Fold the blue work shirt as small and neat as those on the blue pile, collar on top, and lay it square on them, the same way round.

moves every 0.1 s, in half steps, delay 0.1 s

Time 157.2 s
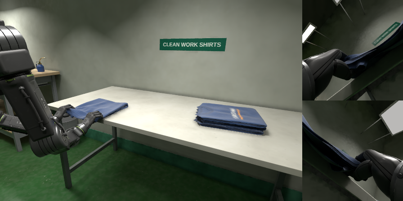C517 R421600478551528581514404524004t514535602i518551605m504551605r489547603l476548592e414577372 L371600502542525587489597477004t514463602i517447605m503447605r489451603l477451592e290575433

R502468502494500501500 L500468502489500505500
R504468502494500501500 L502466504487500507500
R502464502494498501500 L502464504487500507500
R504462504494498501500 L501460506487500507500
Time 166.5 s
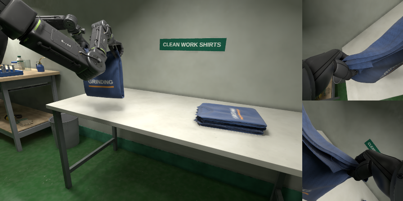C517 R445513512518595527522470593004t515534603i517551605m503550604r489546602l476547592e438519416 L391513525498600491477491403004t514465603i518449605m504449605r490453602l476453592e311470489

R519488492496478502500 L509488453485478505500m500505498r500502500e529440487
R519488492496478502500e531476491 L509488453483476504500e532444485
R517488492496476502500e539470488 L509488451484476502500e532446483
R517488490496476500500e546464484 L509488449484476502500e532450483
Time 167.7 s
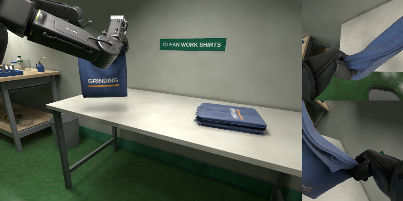C517 R453508509507597524482477596003t515534603i517551606m503550604r489546602l476547592e454505410 L398508499507593465517464408004t514465603i518449605m503450605r490453603l476453592e324447480

R509490491496472500500e514466501 L518492441482474496500e526482482
R509494491496472500500e514466501 L518494441482474496500e523488486
R509496491496474498500e510470503 L520496442480472494500e521496490
R507496491494474497500e508468505 L520498442480474494500
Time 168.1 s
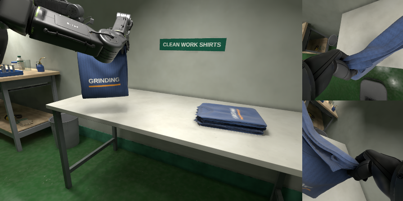C517 R455508508503597523468480592003t516534603i517551606m503550604r489545602l476547592e456500409 L402508490515589457529455416004t514465603i518449605m503450605r490453603l476453592e328444477

R505496488494474497500e508468505 L522500444483474492500
R503496488496474498500e507468507 L521500446483474492500
R503498488496474498500e508466505 L521500446485474492500
R501498488496474500500e505464507 L521498446485474492500
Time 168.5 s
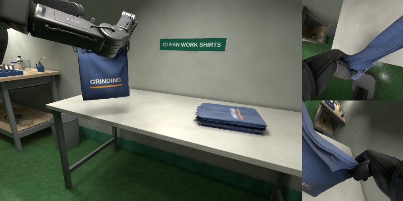C517 R456508506502598520454483587003t516534603i517551606m503549604r489545602l476547592e458495410 L407508481526584452539446426004t514465603i518449605m503450605r490453603l476453592e330444477

R501498488496476498500e503468510 L521500448485476490500
R501496488496476498500e499472512 L523500448485476490500
R499496490496476498500e495476514 L523500452485476490500
R499496490496476498500e493478513 L523498452487476491500i499512496
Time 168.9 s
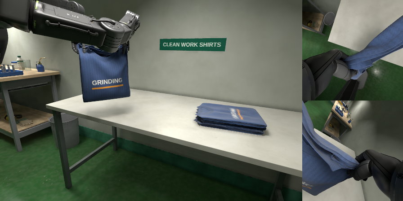C517 R457508505500598518442485580003t516534603i517551606m503549604r489545602l476547592e459490410 L411508472536578450546438436004t514466603i518449605m503450605r490453603l476453592e331445476

R497496488496478498500e495478514 L521498454487478491500
R497498488496478498500e493480513 L520500456489478491500
R495498487496478498500e493478513 L520500458491480491500
R495498487498480498500l501499500e495482514 L520498460493480491500
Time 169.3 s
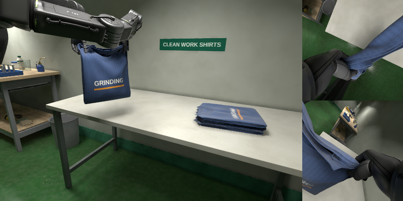C517 R457508503499599516432487572003t516534603i517551606m503549604r489545602l476547592e458487411 L416508465546573450550432447004t513466603i518449605m503450605r490453603l476453592e333445475

R495498487498480498500e495480514 L520498462495480493500
R495496487498482498500e495480512 L520498462496482496500
R495496489498482498500 L517498466498482498500
R495496489498484496500 L517498468500484500500
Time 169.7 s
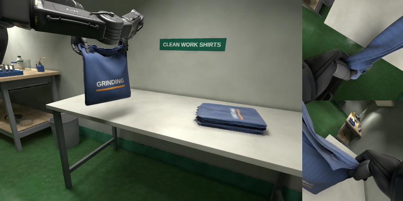C517 R457508502498599515425489565003t516534603i517551606m503549604r489545602l477546592e458484412 L420508459554571454553429454004t513466603i518449605m503450605r490453603l476453592e335444473

R493498489498484496500e493486509 L515498469500484500500
R493498489498486496500e497480510 L515498471500486500500
R493498489498488498500e499474506 L515498473500486500500
R495496489498488498500t499516493e497474508 L512498477500488500500
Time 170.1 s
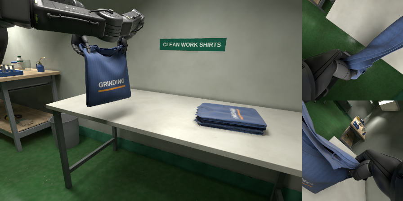C517 R456508500499599514419491558003t516534603i517551606m503549604r489545602l477546592e458482413 L423508455557571459557430458004t513466603i518449605m503450605r490453603l476453592e339442471

L508498483
hold
hold
hold
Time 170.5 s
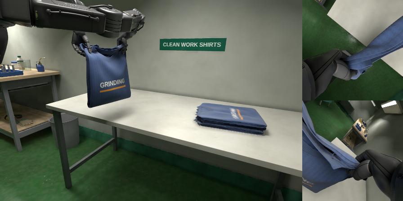C517 R456507499499599514417492556003t516534603i517551606m503549604r489545602l477546592e458480413 L425508453558571461559430460004t513466603i518449605m503450605r490453603l476453592e341442469

R496498498
hold
hold
hold
R492498497 L494498499
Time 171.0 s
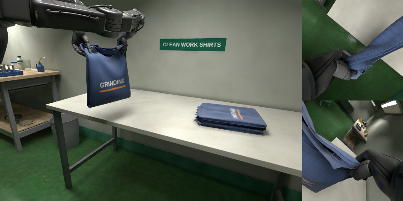C517 R456507499499599514417492556003t516534603i517551606m503549604r489545602l477546592e458480413 L425508453558571460559430460004t513466603i518449605m503450605r490453603l476453592e341442469

hold
hold
hold
hold
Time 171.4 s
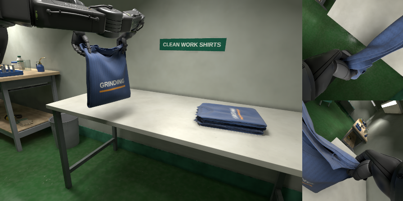C517 R456508499499599513417492556003t516534603i517551606m503549604r489545602l477546592e458480413 L424507453558571460559430460004t513466603i518449605m503450605r490453603l476453592e340442470

hold
B500498500
B501495501
B502490502
B503486502
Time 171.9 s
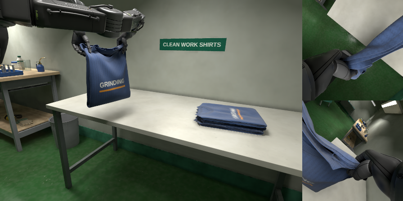C517 R457507499499599513417492555003t516534603i517551606m503549604r489545602l477546592e460480412 L426507453559571461559429461004t513466603i518449605m503450605r490453603l476453592e342442469

B504482503
B505478504
B506474504
B507470504
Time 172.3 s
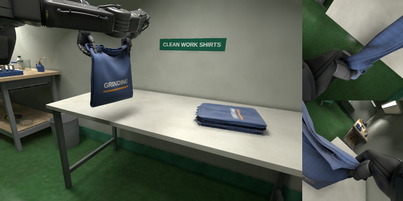C517 R465507498499599513417492555003t516534603i517551606m503549604r489545602l477546592e469480411 L434507452559571461559429461004t513466603i518449605m503450605r490453603l476453592e350442467

B507467505
B508463506
B509460507
B510457507
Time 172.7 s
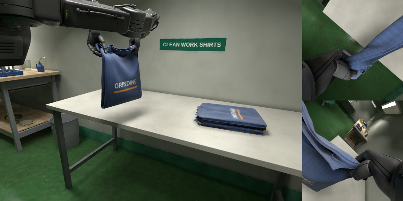C517 R478507496499599513416492553003t516534603i517551606m503549604r489545602l477546592e483480410 L448507449560571462560429462004t513466603i518449605m503450605r490453603l476453592e364442463

B510454508
B511450508
B512448509
B512445509
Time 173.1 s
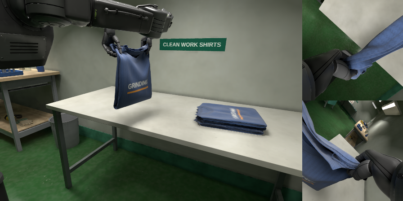C517 R495507495498599513414492551003t516534603i517551606m503549604r489545602l477546592e503480408 L467507447560571464561430464004t513466603i518449605m503450605r490453603l476453592e382442459

B513443509
B513441509
B514439510
B514437511
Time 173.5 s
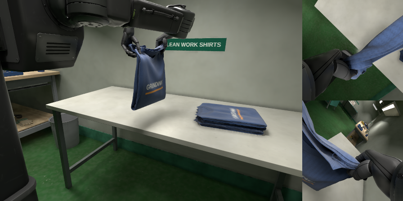C517 R517508493498599513413492549003t516534603i517551606m503549604r489545602l477546592e527480407 L489507445561571465562430465004t513466603i518449605m503450605r490453603l476453592e405442454

B515436511
B515435510
B515434511
B515433511
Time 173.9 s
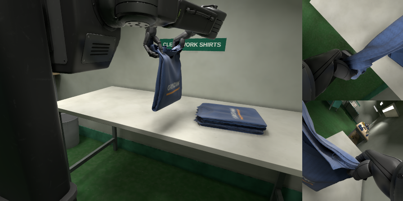C517 R541508492497599513412492546003t516534603i517551606m503549604r489545602l477546592e553480406 L515508443562571467563430467004t513466603i518449605m503450605r490453603l476453592e429442450

B515432511
B515432511
B515432511
B515433511
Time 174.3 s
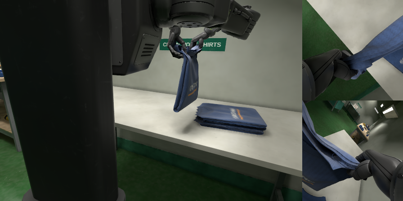C517 R569508492497599513410492543003t517535603i517551606m503549604r489545602l477546592e580480406 L544507441564571470564430470004t513466603i518449605m503450605r490453603l476453592e456442446

B515433511
B515434511
B515435511
B515436510
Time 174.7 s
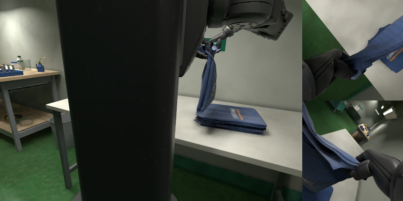C517 R589508492497599513409492540003t517535603i517551606m503549604r489545602l477546592e607480408 L567508442564571471565430472004t513466603i518449606m503450605r490453603l476453592e481442443

B514437510
B513439510
B513442510
B513444509
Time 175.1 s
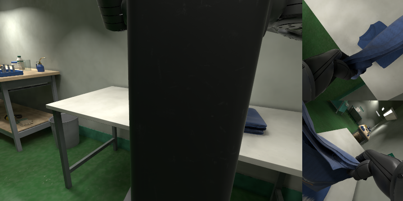C517 R612508494496599513408491537003t517535603i517551606m503549604r489545602l477546592e632480409 L591508442565571473566430473004t513466603i518449606m503450605r490453603l476453592e505442441

B512446509
B511449508
B511452508
B510454507
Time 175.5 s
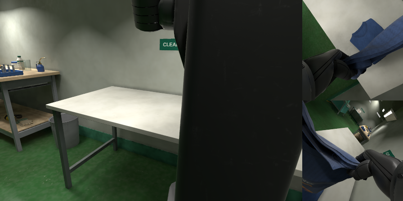C517 R630508495496599513407491535003t517535603i517551606m503549604r489545602l477546592e653480411 L610508443566571475567430475004t513466603i518449606m503450605r490453603l476453592e525442440

B509457507
B509461506
B508465506
B507468505
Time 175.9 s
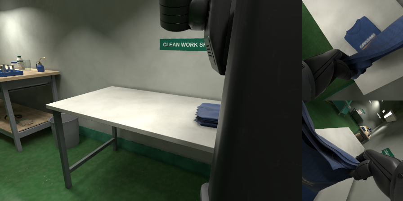C517 R645508496496599513406491533003t517535603i517551606m503549604r489545602l477546592e669480413 L626508444566571476567430476004t513466603i518449606m503450605r490453603l476453592e540442439

B506472505
B506476504
B505479504
B504483503
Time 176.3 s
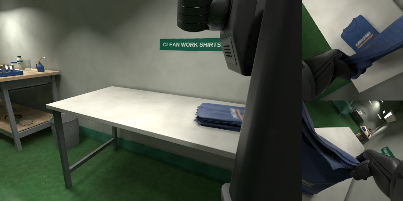C517 R654508498495599513406492532003t517535603i517551606m503549604r489545602l477546592e679480415 L636507445567571477567430477004t513466603i518449606m503450605r490453603l476453592e550442439

B502487502
B501492501
R494496495 B501496501
hold
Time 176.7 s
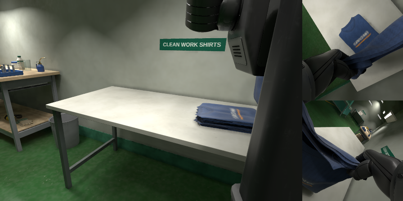C517 R657508498495599513406491532003t517535603i517551606m503549604r489545602l477546592e682480415 L639507445567571477567430477004t513466603i518449606m503450605r490453603l476453592e553442439

hold
hold
hold
hold
